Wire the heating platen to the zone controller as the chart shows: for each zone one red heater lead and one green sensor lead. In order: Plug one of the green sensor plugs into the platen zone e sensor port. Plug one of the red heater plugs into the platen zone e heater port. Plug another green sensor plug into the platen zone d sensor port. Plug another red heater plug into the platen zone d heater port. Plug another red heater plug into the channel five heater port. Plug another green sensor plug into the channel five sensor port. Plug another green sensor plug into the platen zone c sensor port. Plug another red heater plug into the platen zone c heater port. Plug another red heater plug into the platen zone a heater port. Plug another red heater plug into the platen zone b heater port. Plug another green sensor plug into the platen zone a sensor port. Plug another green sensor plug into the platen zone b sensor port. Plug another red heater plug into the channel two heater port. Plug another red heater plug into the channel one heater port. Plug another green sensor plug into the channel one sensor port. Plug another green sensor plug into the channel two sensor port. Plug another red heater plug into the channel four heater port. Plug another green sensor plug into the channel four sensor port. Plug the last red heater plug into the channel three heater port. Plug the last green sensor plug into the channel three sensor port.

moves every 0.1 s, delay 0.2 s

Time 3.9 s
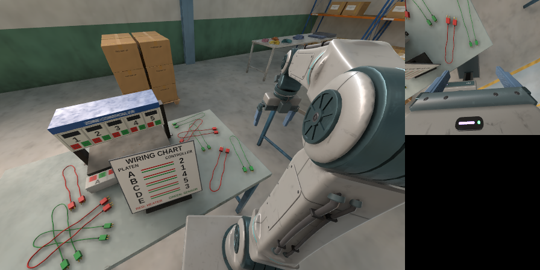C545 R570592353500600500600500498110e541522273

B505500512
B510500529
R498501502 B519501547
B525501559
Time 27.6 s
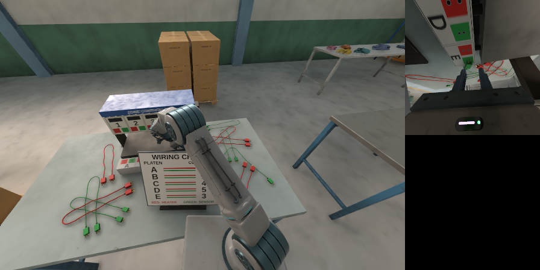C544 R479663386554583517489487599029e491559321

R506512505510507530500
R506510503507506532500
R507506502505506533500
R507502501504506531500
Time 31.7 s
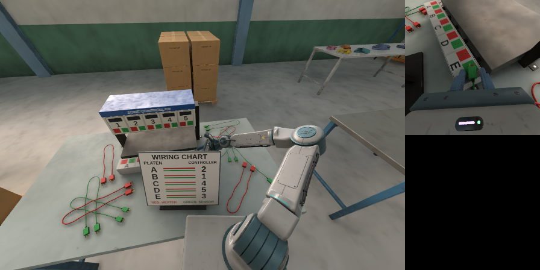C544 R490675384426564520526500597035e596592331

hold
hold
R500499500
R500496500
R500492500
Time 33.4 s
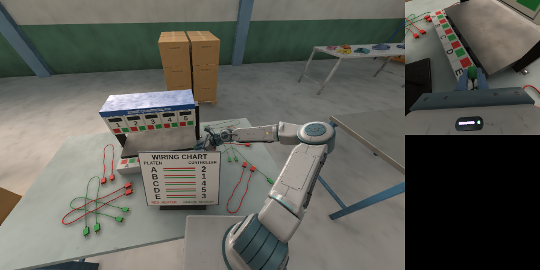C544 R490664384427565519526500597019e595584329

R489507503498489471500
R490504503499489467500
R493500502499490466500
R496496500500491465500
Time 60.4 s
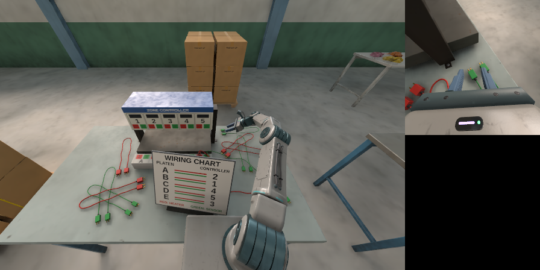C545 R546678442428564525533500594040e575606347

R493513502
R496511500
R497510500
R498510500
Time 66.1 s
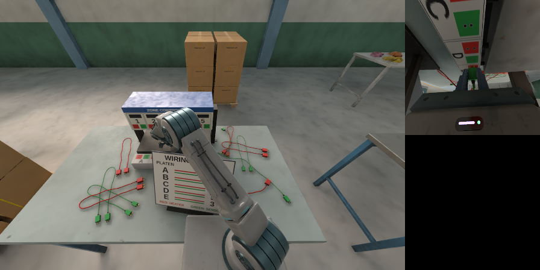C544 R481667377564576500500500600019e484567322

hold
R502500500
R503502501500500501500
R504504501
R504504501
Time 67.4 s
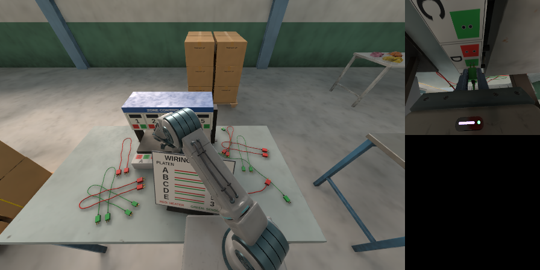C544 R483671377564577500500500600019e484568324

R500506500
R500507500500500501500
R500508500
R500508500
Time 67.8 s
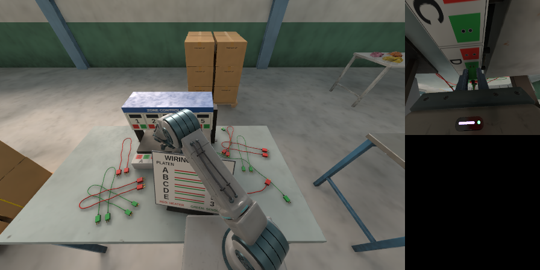C544 R483673377564577500500500600019e484570324

R500509500
R500511500
R500510500
R500511500
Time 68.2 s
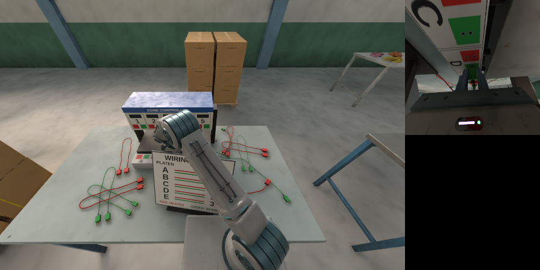C544 R483675377564577500500500600019e483571325

R500513500
R500515500
R500516500
R501516500
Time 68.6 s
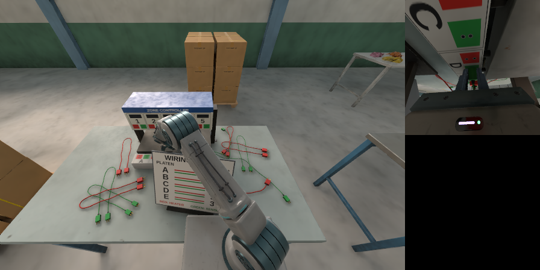C544 R482675378565576500500500600019e482572326

R500501501500500500500
R500501501500500501500
hold
hold
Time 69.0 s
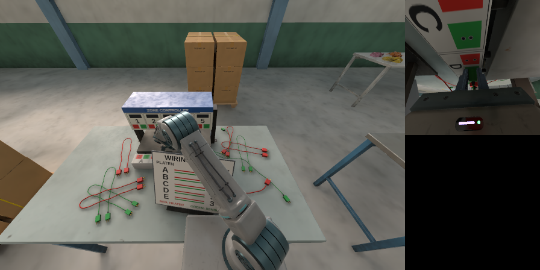C545 R483675377565576500500500600019e483571325

hold
hold
R500504500
R500506500
R500503500500500501500
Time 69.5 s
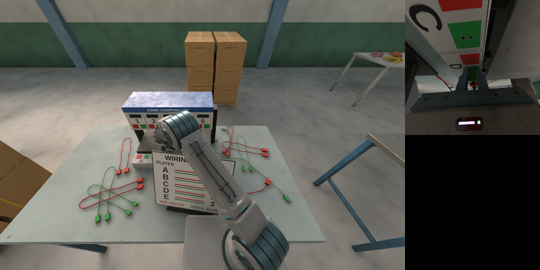C544 R483675377564577500500500600018e483571325

R500499500
hold
hold
hold
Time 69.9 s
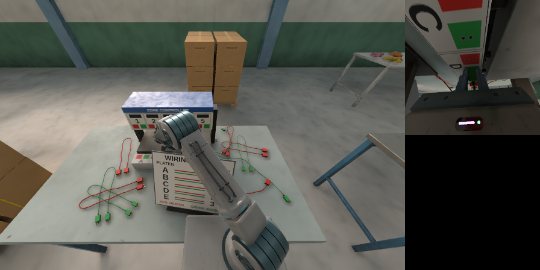C545 R483675377564577500500500600018e483571325

hold
R500499500500500500510
hold
hold
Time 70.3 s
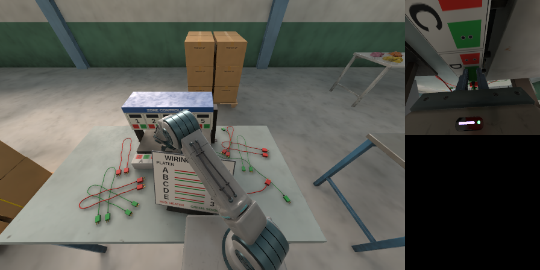C545 R483675377564577500500500600029e483571325

hold
R499497500
R497493500
R493485499
R489475499
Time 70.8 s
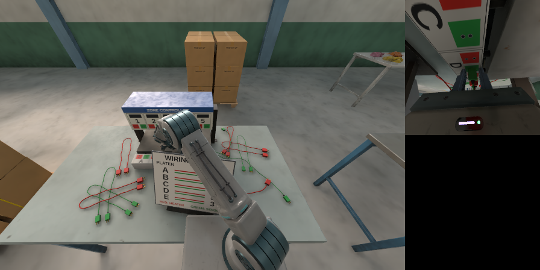C545 R482674377564577500500500600028e484570324

R490467498498500501500
R499465494494501502500
R518468486486502504500
R539473476476503506500
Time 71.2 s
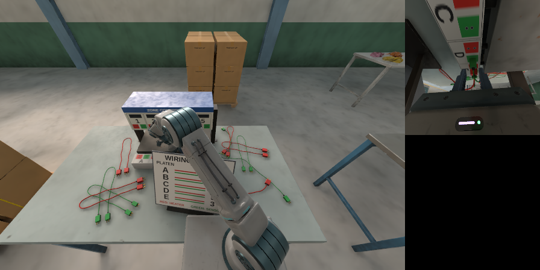C544 R479661376562578496501504600028e486564322

R554480470471502509500
R560488468469501511500
R562496467470498513492
R562504468472496515500
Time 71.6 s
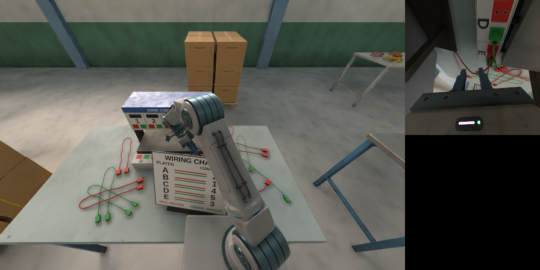C544 R499652364552578464500542591028e505553325

R563509470474494517490
R563511474476493519500
R562512483478490522495
R559512496480487526500
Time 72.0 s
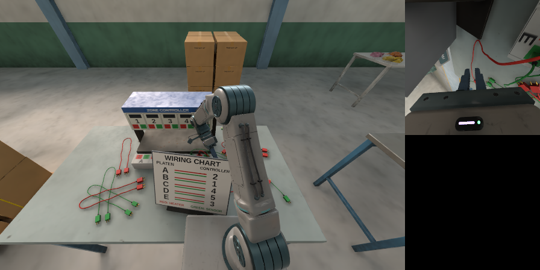C544 R526655351537570439478571567011e525551329

R551511516484486529500
R539509538488486531500
R526508551491487531500e533538525
R514509555495490530500
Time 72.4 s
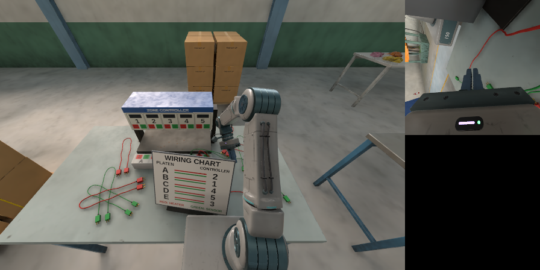C544 R548659357521566428436565541003e545560337

R504513554498492529500
R498518551501494528500
R491523545503497527500
R486527538504499525500
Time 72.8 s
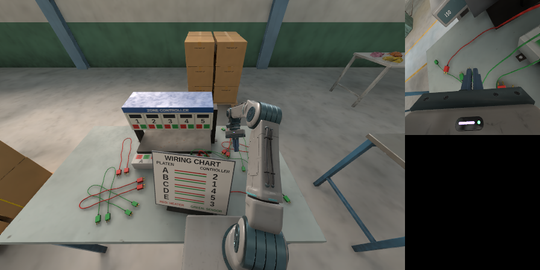C545 R552665380500568427410532529003e556581347

R487525528504500519500
R489519518503500513500
R491511509502500507500
hold
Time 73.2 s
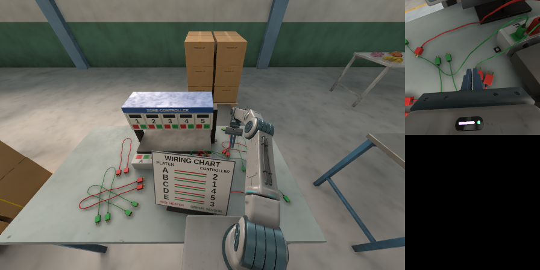C545 R547675393481569430404502529003e559601352

R498501501501500501500
hold
hold
hold
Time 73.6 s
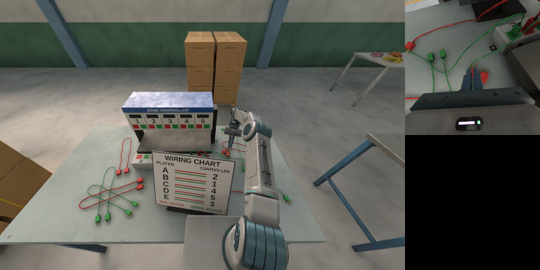C545 R546676394479569431404499529003e559603353

R499504496
R497509491
R496513486500499500500
R495514484500498500500
R496513486500498499500
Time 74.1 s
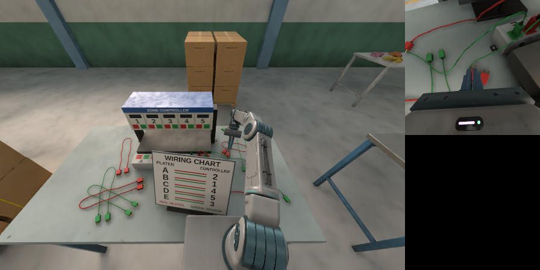C545 R545679391479569431404499529003e560600352

R497510490
R498506494500499500500
R499503496500499500532
R500502498
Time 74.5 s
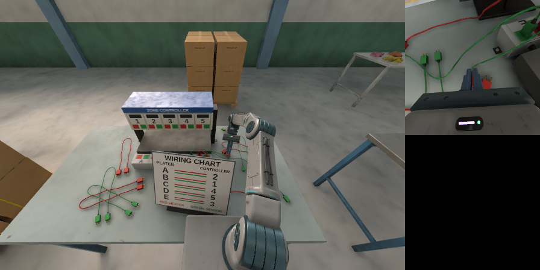C545 R543684386481569431404500526003e561598351

hold
R500500500
hold
R500502500
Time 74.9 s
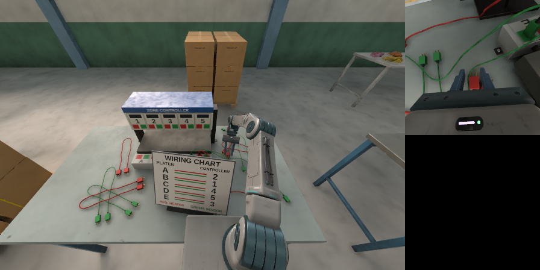C544 R543685385482569430403500526035e561598351

R500505500
R500508500
R500509501
R501508504
R502505507
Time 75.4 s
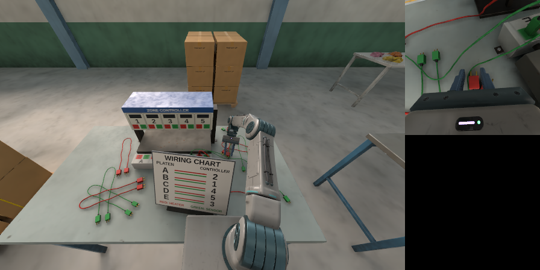C544 R543687385482569430403500526035e560601352

R502503509
R502503509
R502503508
R502504506
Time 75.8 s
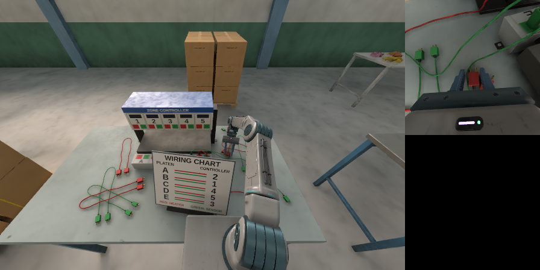C544 R544689389481569430403500525035e559606353

hold
R501504502501501499465
R500504502
R499503503
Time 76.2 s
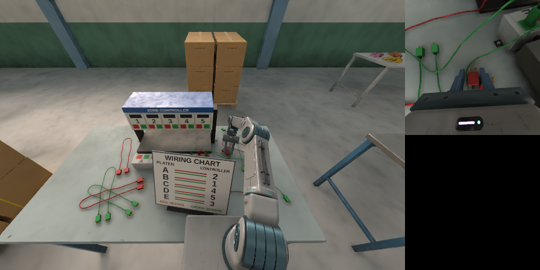C544 R545689390481569430403499525035e558608354

R499499502
R499495501
R500486500
R500480500
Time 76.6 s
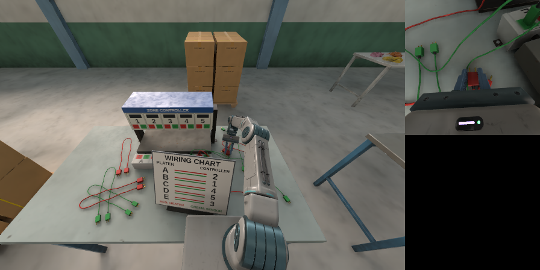C545 R544688390481569430403500526024e558607353

R500479500
R500480500
R500487500
hold
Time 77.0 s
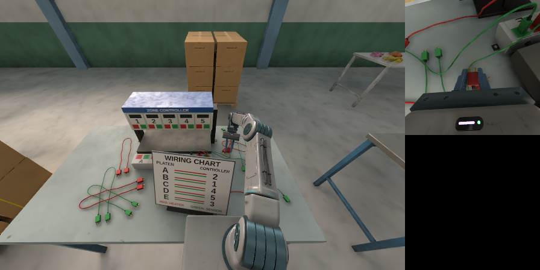C545 R544680390481570431403500526024e559600352

hold
hold
R508504496500501500500
R515508493500502500500
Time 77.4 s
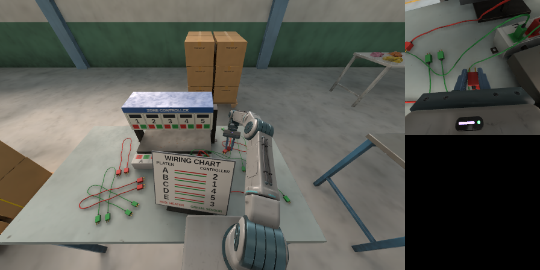C545 R544678390481569431403500526024e559600352

R519508493500502500500
R518508493500502500500
R517508493500502500500
R517508493500502500500
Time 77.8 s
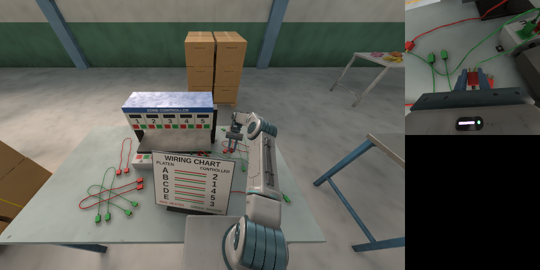C544 R550681388479569431404500528024e564599351

R511508496
R504508498
R500508500
R500508500
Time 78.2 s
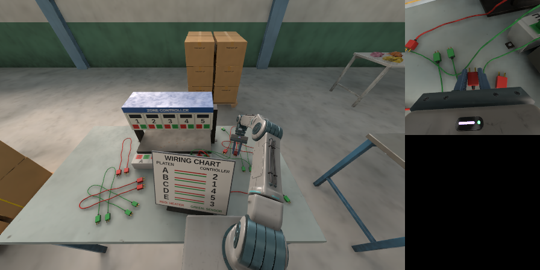C544 R556685386478569431405500531024e567600350

R500507500
R500507500500500500513
hold
hold
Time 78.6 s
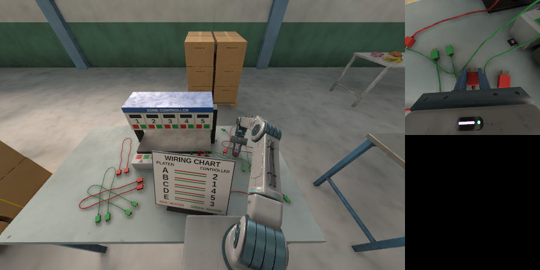C545 R556688386478569431405500531024e567603350

R500500500
hold
R501501503
R502501507
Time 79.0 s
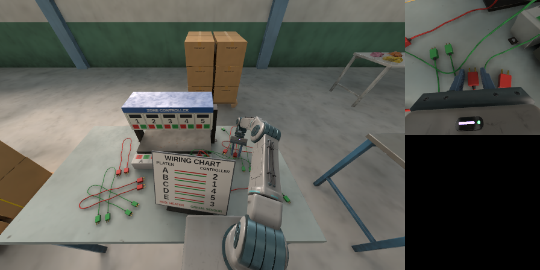C544 R556689386478569431405500531037e567603350

R503501508
R503501507
R501501504
R500500502
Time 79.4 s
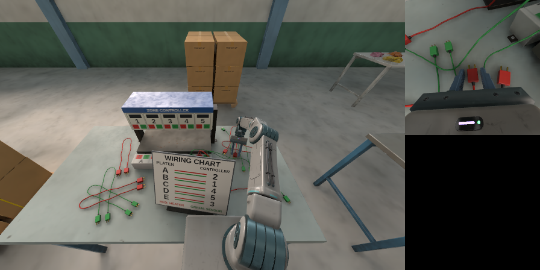C545 R557689388478569431405500531037e566608351

hold
hold
R500500500501501500463
hold
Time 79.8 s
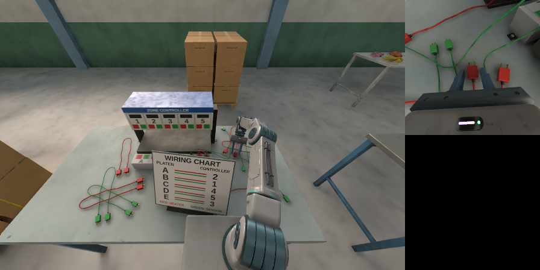C544 R557689389478569431405500531037e565608351

R500500500500500500500
R500500500
hold
R500496500
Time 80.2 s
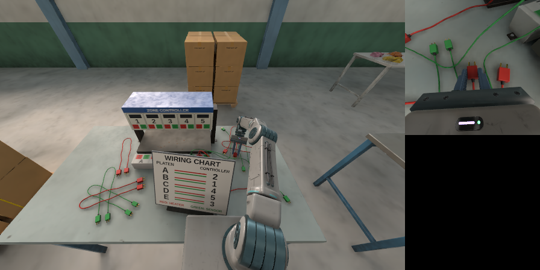C545 R557689389478569432405500531024e566608351

R500491500
R500485500
R500481500
R500479500
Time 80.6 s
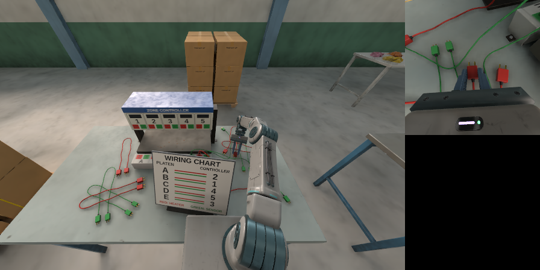C545 R557686389478570432405500531024e566605351

R500480500
R500488499
R500496499
R500500500
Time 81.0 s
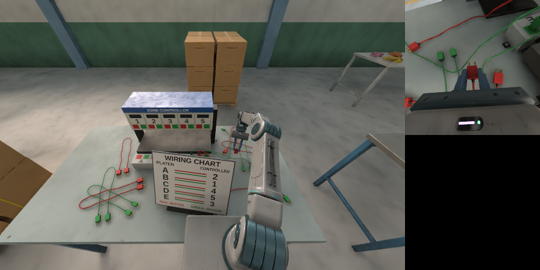C544 R557678389478570432405500531024e566600350

hold
R500500500
hold
R499499500500500499500
R495492498501502496500
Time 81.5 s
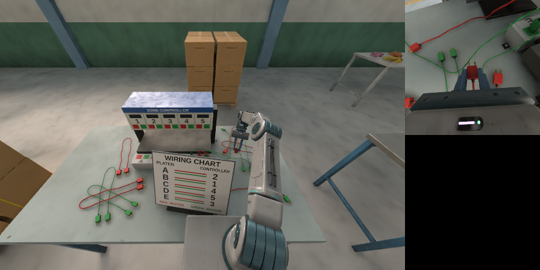C545 R557678389478570432405500531024e566600350

R490484496503504492500
R482471493507508486500
R476462489510511482500
R473458486512512480500e474425471
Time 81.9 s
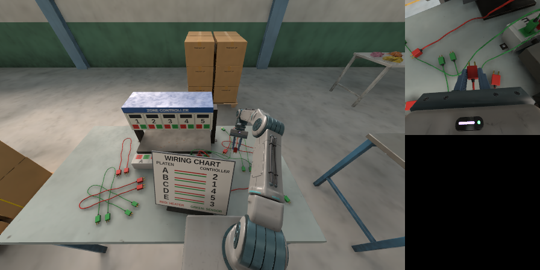C545 R552672387482575437408510538024e564586347

R471459484514513479500
R470460484515514479500
R468462484516514479500
R463468486516514478500
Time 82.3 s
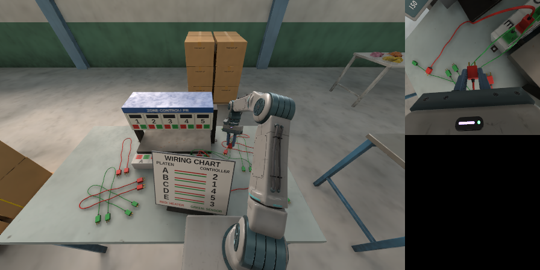C545 R540654381498590456424527559024e551555332

R458474488515514478500
R453482492514513478500
R451488496513513479500
R449495499513513480500
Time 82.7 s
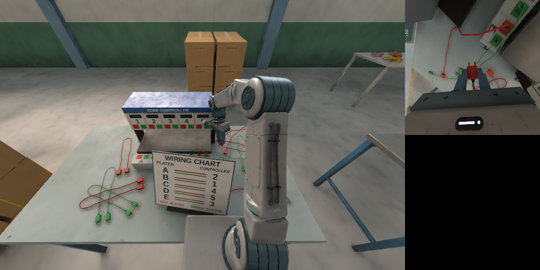C544 R522642376522595476448532579024e533541319

R448501500513513481500
R448506500514513482500
R449510501515512483500
R449515501515512484500
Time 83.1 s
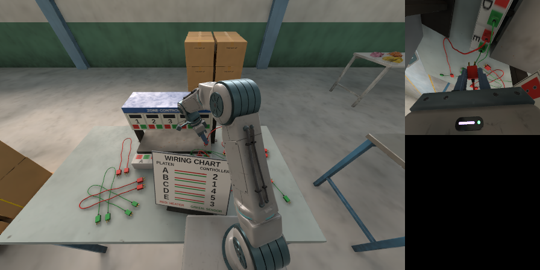C545 R500642376545588488474526593024e513545319

R451519501515511485500
R454523501515510486500
R460528500514509487500
R474533500509506491500
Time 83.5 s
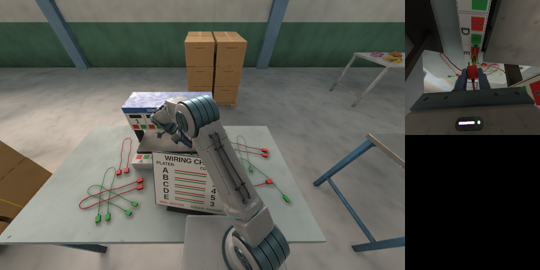C545 R478650377563577497494508600024e491560321

R489535500504502496500
R498530500
R500523500
R500515500500500500500
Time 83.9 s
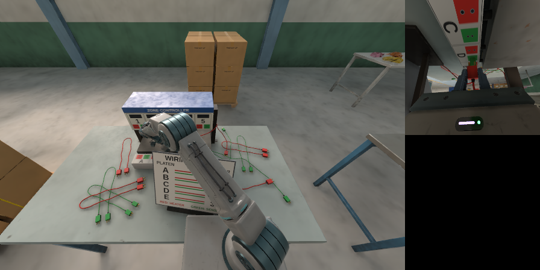C545 R471664377570571500500500600024e480573324

R500509500
hold
hold
hold
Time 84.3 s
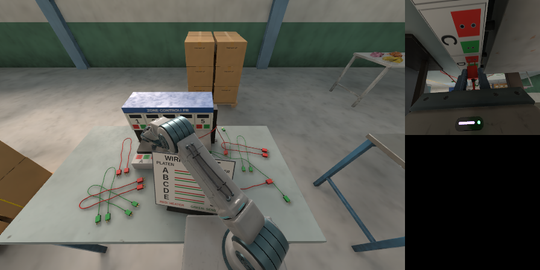C545 R471669377570571500500500600024e479576325

hold
hold
R501500500
R502500501500500501500
R502501501
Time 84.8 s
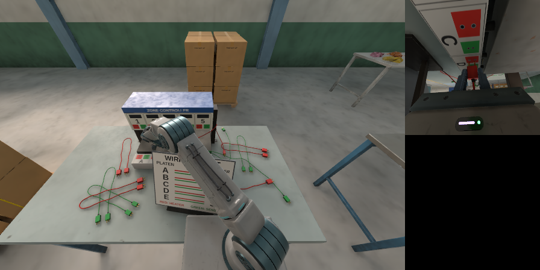C545 R471669377570572500500500600024e479576325

R501503500
R500505500
R500505500
R501505500
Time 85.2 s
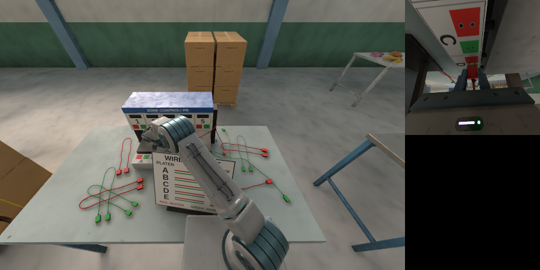C544 R471670377569572500500500600024e479576325

R501506500
R501509500
R502510500
R502508499
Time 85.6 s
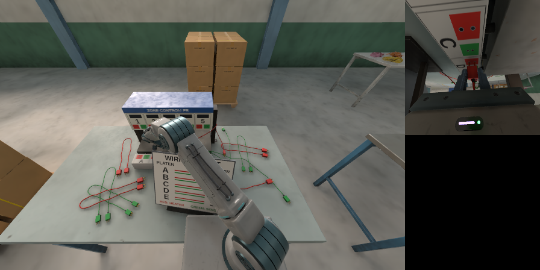C544 R471671377569572500500500600024e479578326

R502508499
R502510499
R502511500
R502511500
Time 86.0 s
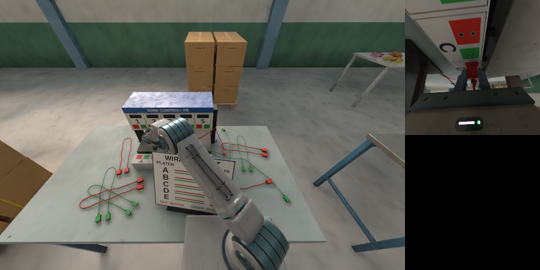C544 R471673378569572500500499600024e478579326

R502510500
R502512500
R502514500
R502516500
